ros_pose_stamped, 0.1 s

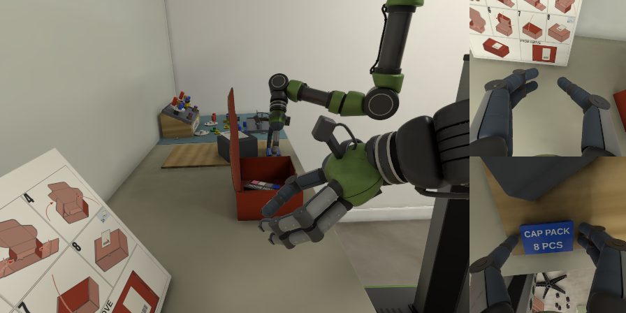R 438 -307 26, 14 -2 -99, -3 -100 1, 95, tips 0 -57 145, 12 56 147, -12 56 147. L 504 393 183, 85 0 -53, 0 -100 0, 30, tips 0 24 145, 12 -23 146, -12 -23 146. Base. Camera 536 726 399, 4 -93 -35, -100 -2 -6
right_pose: {position: {x: 0.4383, y: -0.3069, z: 0.0264}, orientation: {x: 0.997, y: -0.015, z: 0.069, w: 0.007}}
right_gripper: {position: 0.0954}
right_thumb: {thumb_x: 0.0000, thumb_y: -0.0568, thumb_z: 0.1454}
right_index: {index_x: 0.0115, index_y: 0.0556, index_z: 0.1469}
right_middle: {middle_x: -0.0115, middle_y: 0.0557, middle_z: 0.1467}
left_pose: {position: {x: 0.5041, y: 0.3926, z: 0.1833}, orientation: {x: -0.875, y: -0.001, z: -0.483, w: 0.000}}
left_gripper: {position: 0.0298}
left_thumb: {thumb_x: 0.0000, thumb_y: 0.0241, thumb_z: 0.1451}
left_index: {index_x: 0.0115, index_y: -0.0227, index_z: 0.1463}
left_middle: {middle_x: -0.0115, middle_y: -0.0230, middle_z: 0.1465}
base: {forward: 0.0000, left: 0.0000, turn_left: 0.000}

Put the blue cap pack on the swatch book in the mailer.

right_pose: {position: {x: 0.4385, y: -0.3068, z: 0.0245}, orientation: {x: 0.997, y: -0.014, z: 0.071, w: 0.005}}
right_gripper: {position: 0.0909}
right_thumb: {thumb_x: 0.0000, thumb_y: -0.0528, thumb_z: 0.1454}
right_index: {index_x: 0.0115, index_y: 0.0526, index_z: 0.1469}
right_middle: {middle_x: -0.0115, middle_y: 0.0517, middle_z: 0.1467}
left_pose: {position: {x: 0.5044, y: 0.3923, z: 0.1830}, orientation: {x: -0.876, y: -0.001, z: -0.483, w: 0.000}}
left_thumb: {thumb_x: 0.0000, thumb_y: 0.0233, thumb_z: 0.1455}
left_index: {index_x: 0.0115, index_y: -0.0230, index_z: 0.1459}
left_middle: {middle_x: -0.0115, middle_y: -0.0231, middle_z: 0.1464}
